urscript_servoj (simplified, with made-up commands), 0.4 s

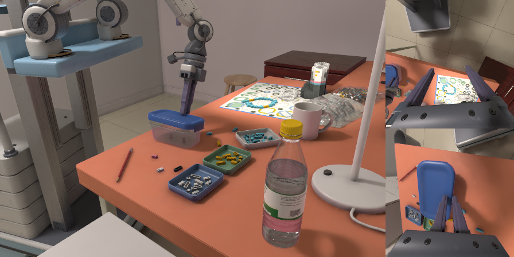R joints -17 51 95 -25 49 50, 700 -138 831, -12 -36 -92, 23 89 -38, 12. L joints 11 -2 124 0 58 -11, 564 240 1062, 0 0 -100, 0 100 0, 80. Torso joints 701. Camera 1021 -972 1173, -31 86 -41, 95 32 -4
right: servoj([-0.2933, 0.8918, 1.6653, -0.4278, 0.8614, 0.8778])
right: rq_move(217)
left: servoj([0.1917, -0.0361, 2.1696, -0.0001, 1.0085, -0.1916])
left: rq_move(0)
set_torso([0.701])

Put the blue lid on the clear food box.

right: servoj([-0.2607, 0.8504, 1.7436, -0.4306, 0.7642, 0.8685])
right: rq_move(225)
